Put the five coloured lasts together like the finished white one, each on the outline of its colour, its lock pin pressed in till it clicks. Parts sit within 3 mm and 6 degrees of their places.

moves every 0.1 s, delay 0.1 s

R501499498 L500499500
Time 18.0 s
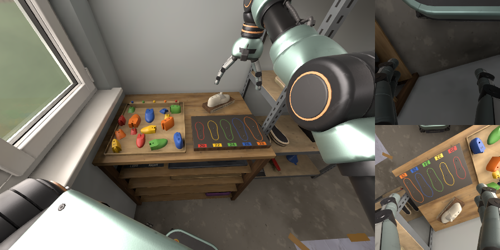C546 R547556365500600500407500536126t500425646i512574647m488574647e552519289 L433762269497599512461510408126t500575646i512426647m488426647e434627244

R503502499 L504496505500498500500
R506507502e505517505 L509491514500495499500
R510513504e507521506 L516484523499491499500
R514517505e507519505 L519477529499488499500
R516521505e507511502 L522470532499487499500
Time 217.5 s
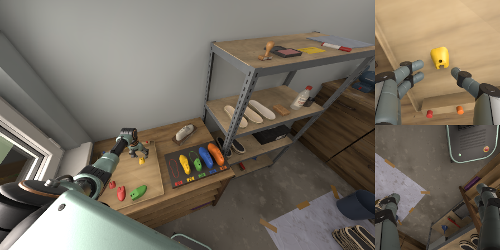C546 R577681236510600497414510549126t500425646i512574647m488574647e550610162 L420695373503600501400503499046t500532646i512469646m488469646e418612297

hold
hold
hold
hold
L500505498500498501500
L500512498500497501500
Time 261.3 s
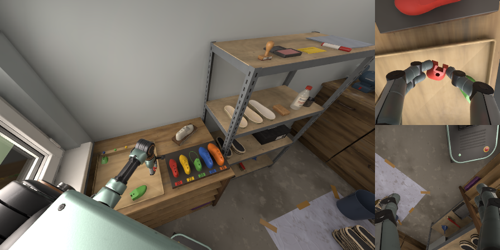C546 R577681237510600497414510549126t500425646i512574647m488574647e549610163 L453686348499600503495503400028t500523647i512484647m488472646e427625272

L537495508500543501500
L536495508500542500500
L534496508500539500500
L530497507501533500500
L524500505501523500500
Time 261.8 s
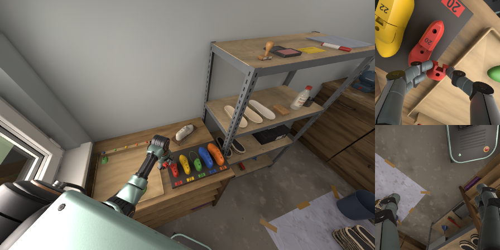C546 R576681236510600497414510549126t500425646i512574647m488574647e549610163 L470684352501600503433503426028t500523647i512484647m488472646e442627275

L520502504500514500500
L511502502500506500500
hold
hold
hold
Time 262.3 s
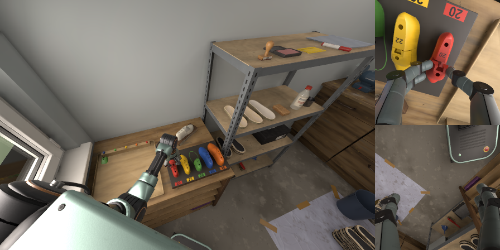C546 R576681236509600497414510549126t500425646i512574647m488574647e549610163 L479685354501600503417503444028t500523647i512484647m488472646e450626277

hold
hold
L499499499
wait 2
L499500499
hold
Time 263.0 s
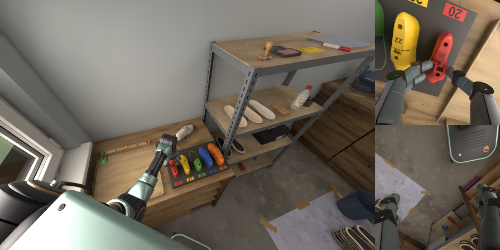C546 R576681236510600497414510549126t500425646i512574647m488574647e549610163 L478685353502600503417503444028t500523647i512484647m488472646e449626277

hold
L501500501498499501500
L502501502497499502500
L502502502498499502500
L501504500
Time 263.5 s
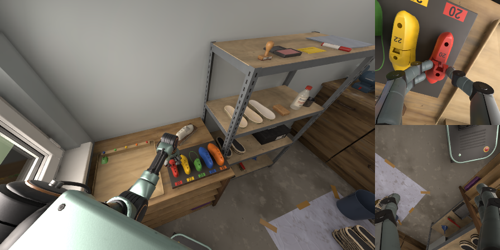C546 R576681236510600497414510549126t500425646i512574647m488574647e549610163 L479686354499600500418500443028t500523647i512484647m488472646e451626279

L500504498
L500503497
L500501498
L500501499
L500502499
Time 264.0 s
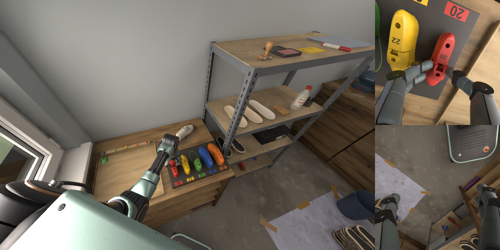C546 R577681236510600497414510549126t500425646i512574647m488574647e549610163 L479688354499600500418500443028t500523647i512484647m488472646e452626279

L500503499
L500503499
L500504499500499500500
L500505499
L500505499500499500500
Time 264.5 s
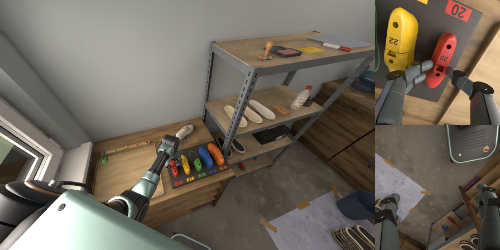C546 R577681236510600497414510549126t500425646i512574647m488574647e549610163 L479690354499600500419499442028t500523647i512484647m488472646e452625280

L500503499
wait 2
Li500501500
Lt500498500
Lt500501500i500500499
Lt500502500i500499500m500498500
Lt500503500i500498500m500496500
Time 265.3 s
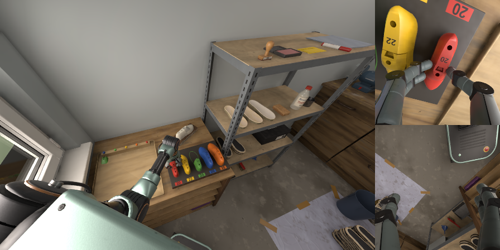C546 R577681236510600497414510549126t500425646i512574647m488574647e549610163 L479691354499600500419499442030t500524647i512483647m488472646e452625280

Lt500504500i500496500m500495500
Lt500510499i500485499m500490500
Lt500511498i500483499m500488500
Lt500508499m500493501
Lm500499500
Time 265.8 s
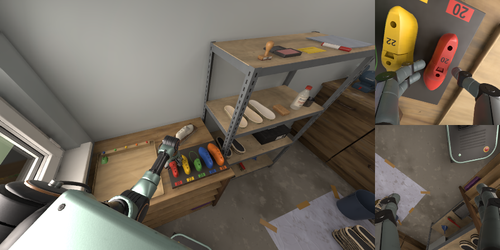C546 R576681236509600497414510549126t500425646i512574647m488574647e549610163 L479691354499600500419499441053t500535646i512469647m488460646e452625280

Lt500501500m500504500
Lm500505500
hold
L499497499
L499496499
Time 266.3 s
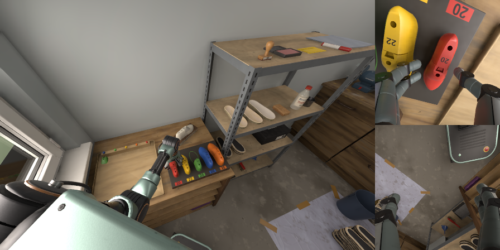C546 R576681236510600497414510549126t500425646i512574647m488574647e549610163 L479691354499600500419499441056t500537646i512465646m488464647e452625280

L499492499
L499487498
L493484491500496500500
L485485481500492500500
L476491471500482499500
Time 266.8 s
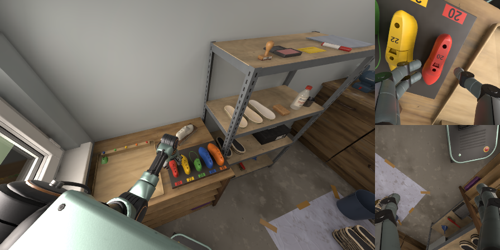C546 R576681236509600497414510549126t500425646i512574647m488574647e549610162 L476685350499600500422499437056t500537646i512465646m488464647e448627275

L469497463500470499500
L463502459500462500500
L459505458500459500500
L456507461499458500500
L453507465499458499500
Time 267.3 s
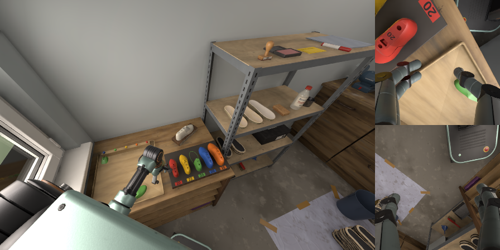C546 R577681237509600497414510549126t500425646i512574647m488574647e549610163 L456686330499600500477500403056t500537646i512465646m488464647e425626258

L450506469500458499500
L447506472500457500500
L450506478500460500500
L454507482500464500500
L465508486500473500500
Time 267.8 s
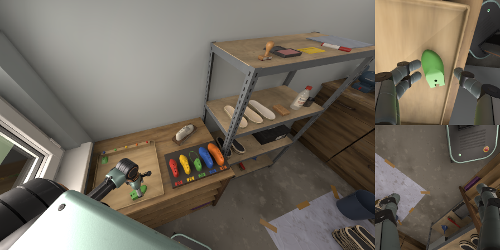C546 R577681237510600497414510549126t500425646i512574647m488574647e550610163 L433690318500600500542500409056t500537646i512465646m488464647e398613252

L475510490500482500500
L485508494500490500500
hold
hold
hold
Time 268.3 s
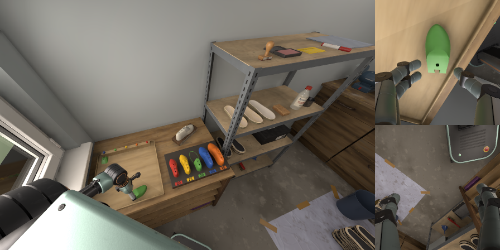C546 R577681237510600497414510549126t500425646i512574647m488574647e549610163 L423693315500600500562500422056t500537646i512465646m488464647e387603252

hold
hold
L501500500
L502500500
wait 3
L500506500
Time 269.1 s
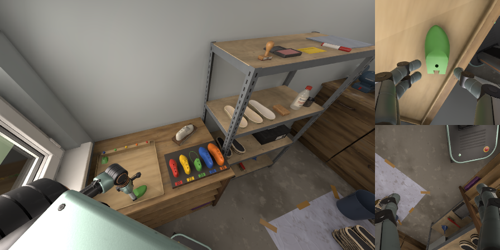C546 R577681237510600497414510549126t500425646i512574647m488574647e549610163 L424693315500600500562500422056t500537646i512465646m488464647e387603251

L500513500
L500516500
L500516499
L500513500
L500509500
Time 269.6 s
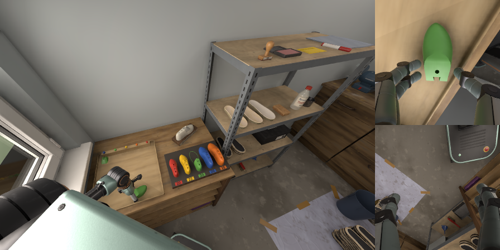C546 R577681237510600497414510549126t500425646i512574647m488574647e549610163 L423700315500600500562500422056t500537646i512465646m488464647e392608250

hold
hold
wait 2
L501500499t500496500i500504500m500504500
Lt500495500i500505500m500505500
Lt500495500i500505500m500505500
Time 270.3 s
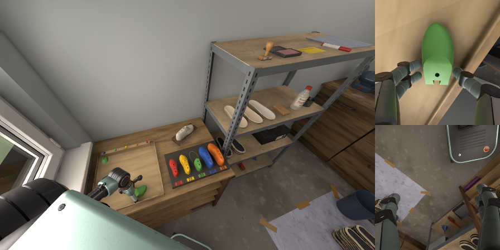C546 R577681237510600497414510549126t500425646i512574647m488574647e549610163 L423702315500600500562500422050t500534646i512467646m488467647e394610249

Lt500495500i500505500m500505500
Lt500499500i500500501m500505500
Li500499500m500505500
L500499500m500505500
Lt500498500i500502500m500501500
Lt500490497i500508498m500506498
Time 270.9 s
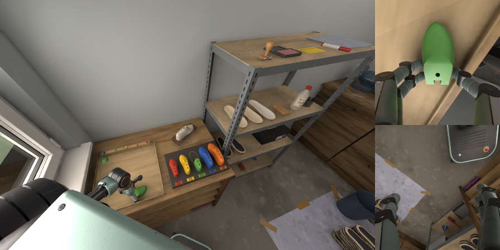C546 R577681237510600497414510549126t500425646i512574647m488574647e549610163 L423702315500600500562500422044t500532646i512468647m488473647e394610249

Lt500481495i500514497m500512497
Lt500477493i500518496m500517495
L501495500i500517496
L503490501t500478493i500518496m500517495
L508485506
L515482511500498500500
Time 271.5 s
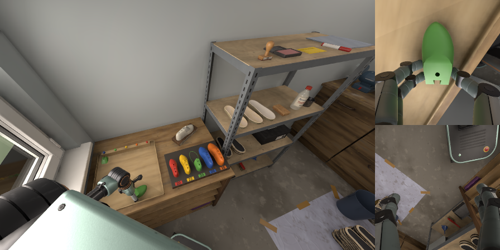C546 R577681237510600497414510549126t500425646i512574647m488574647e549610163 L424700315500600500562500422041t500529645i512469647m488474647e393609250

L525479518500491500500
L534479524500483500500
L542478530500473500500
L546479532500466500500
L548480534500462500500
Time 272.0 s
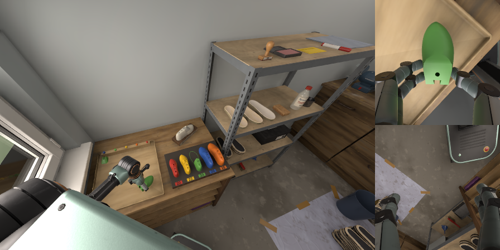C546 R577681237510599497414510549126t500425646i512574647m488574647e550610163 L438690325500600500579500439041t500529645i512469647m488474647e404617255

L548481534500462500500
L549481535500461500500
L547482533500463500500
L543484530500466500500
L536488525500472501500
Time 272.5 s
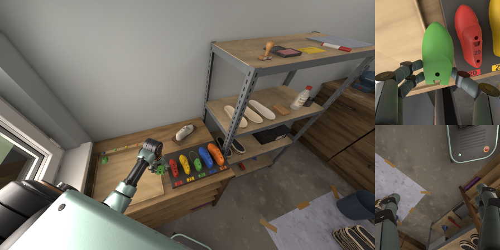C546 R577681236510600497414510549126t500425646i512574647m488574647e549610163 L465680345500600500600500510041t500529645i512469647m488474647e438627272

L529493521501480500500
L522497515501488500500
L511499507501495500500
hold
L499499499
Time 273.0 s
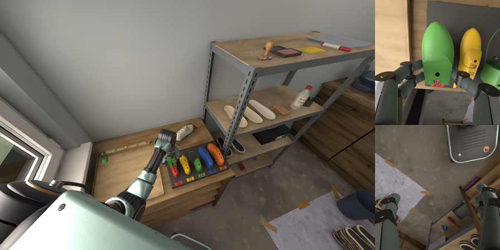C546 R576681236509600497414510549126t500425646i512574647m488574647e549610162 L477678353500600500594500535041t500529645i512469647m488474647e449626278

L498499499500500500500
L499499499
B500501499
B498506491
B495515476
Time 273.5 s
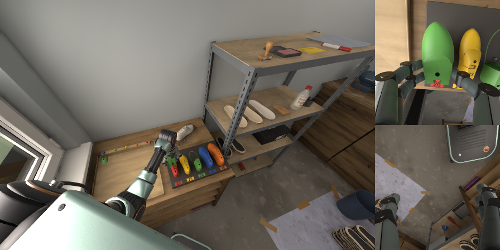C546 R576681236509600497414510549126t500425646i512574647m488574647e548610162 L477678353500600500593500536041t500529645i512469647m488474647e449626279

B492526458
B490536444
B489541437
B488544432
B489542434
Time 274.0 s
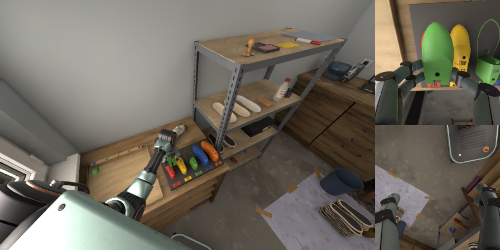C546 R576681237509600497414509549126t500425646i512574647m488574647e548610163 L476678353500600500593500535041t500529645i512469647m488474647e448626279

B490537441
B492530452
B495519468
B498508485
hold
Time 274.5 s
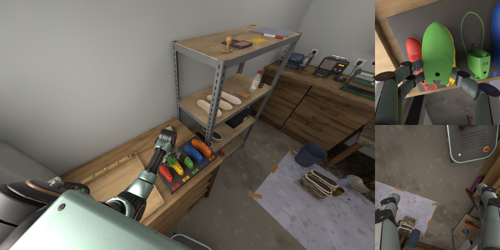C546 R577680236510599497414510549126t500425646i512574647m488574647e551610162 L478678353500600500594500535041t500529645i512469647m488474647e451626279

hold
hold
hold
hold
hold
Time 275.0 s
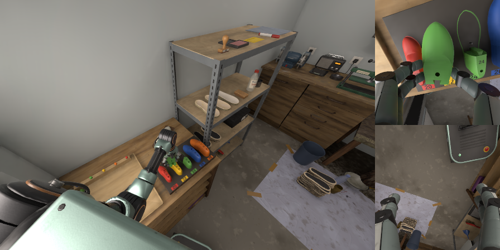C546 R576681236509600497414510549126t500425646i512574647m488574647e549610163 L477678353500600500594500535041t500529645i512469647m488474647e449626279

hold
hold
hold
L507500505501496500500
L513501513501492500500
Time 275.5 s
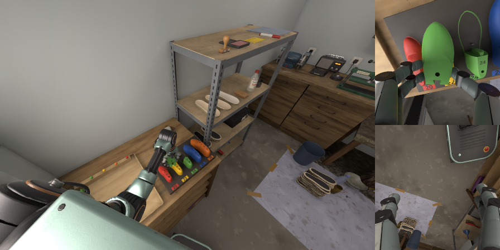C546 R576681236509600497414510549126t500425646i512574647m488574647e549610163 L477678353500600500593500536041t500529645i512469647m488474647e450626279

L520502520501489500500
L524503523501487501500
L526503524501486501500
L525503523502486501500
L521503520502489500500
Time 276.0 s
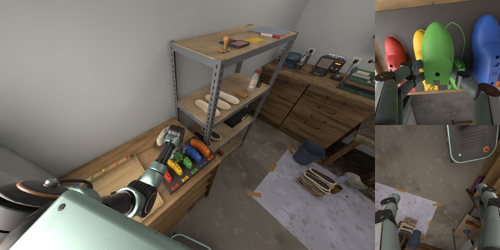C546 R576681236510600497414510549126t500425646i512574647m488574647e549610162 L487680363499600501585501553041t500529645i512469647m488474647e459621288

L515503515501493500500
L507501507501497500500
hold
hold
L499499499
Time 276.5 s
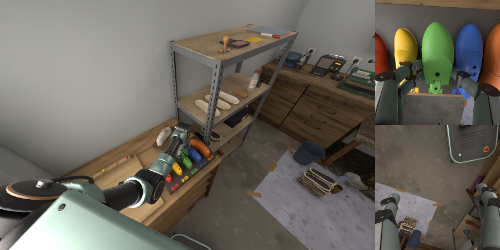C546 R576681236509600497414510549126t500425646i512574647m488574647e549610162 L494681369498600502578500563041t500529645i512469647m488474647e465617295

hold
L500501500500502501500
L500502501500505501500
L501503500500504501500
L500504499
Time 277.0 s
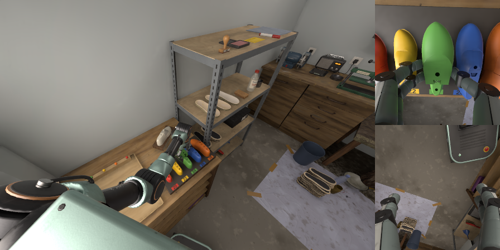C546 R576681236509600497414510549126t500425646i512574647m488574647e549610162 L494682370497600502580501560041t500529645i512469647m488474647e465616295

L500504498
L500502498i500519495
L500501498
L500502499
L500502499
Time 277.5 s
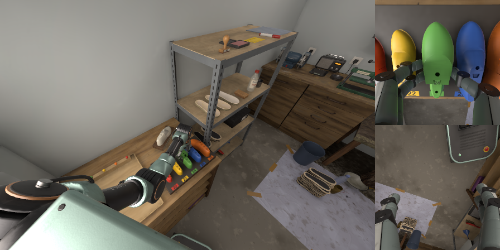C546 R576681236510600497414510549126t500425646i512574647m488574647e549610162 L495685370497600502581501559041t500529645i512469647m488474647e466616296

L500502499
L499503499
L499504499
L499504499
L499504499500499500500
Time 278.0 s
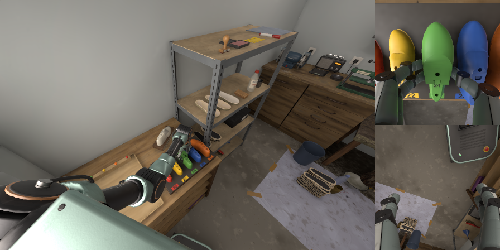C546 R576681236510600497414510549126t500425646i512574647m488574647e549610162 L495687370497600502581501559041t500529645i512469647m488474647e466616296

L499504499
L499504499
L499505499501499500500
L499505499
L499504498500499500500
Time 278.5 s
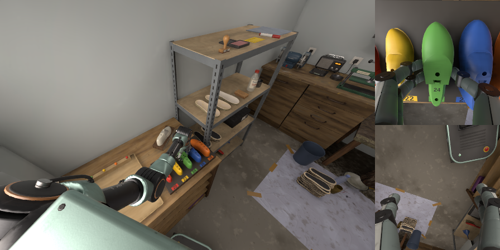C546 R576681236509600497414510549126t500425646i512574647m488574647e549610162 L494690370497600503580501560041t500529645i512469647m488474647e466616296

L499504498
L499505499500499500500
L499505499
L499504499
L500504499
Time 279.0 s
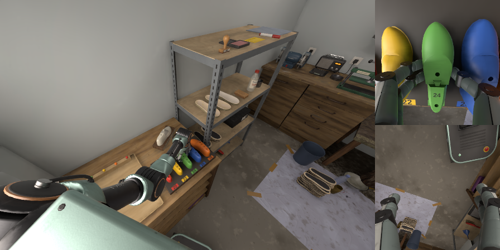C546 R576681236509600497414510549126t500425646i512574647m488574647e549610162 L494693369496600502579501562040t500529645i512469647m488474646e466615297

L500504499
L500505499
L500505499
L500503499
L499501499
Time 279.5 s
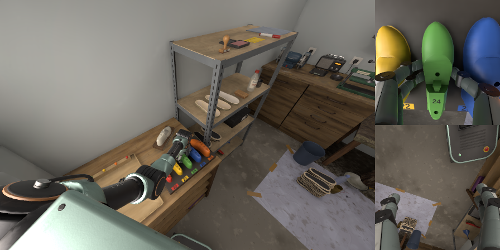C546 R576681236510600497414510549126t500425646i512574647m488574647e549610162 L494696369496600502579501562040t500529645i512469647m488474646e466614298

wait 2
Lt500485496i500513497m500512497
L499500499t500496499i500504499m500504499
L499499499t500501500i500499500m500499500
L500498499t500502500i500498500m500498500
L500497499t500503500i500497500m500497500
L499495499t500504500i500496500m500495500
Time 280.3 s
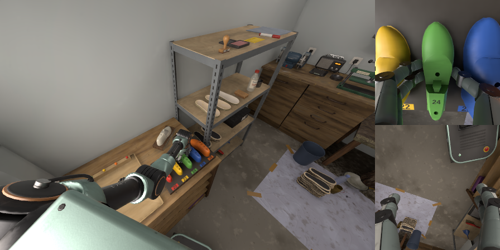C546 R576681236509600497414510549126t500425646i512574647m488574647e549610162 L494696370496600502579501562045t500531645i512467647m488471647e466615298

L499490499t500504500i500496500m500494500
L498484498i500499500
L493475498
L485470498500502500500i500501500
L468472497500514500500
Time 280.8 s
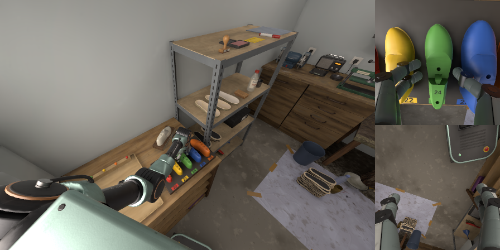C546 R576681236509600497414510549126t500425646i512574647m488574647e549610162 L492687369497600503579501561054t500535645i512464647m488466647e463617294

L453479496499527500500
L443488494499536500500
L439495492499540500500
L437499488499543500500
L440499485499542499500
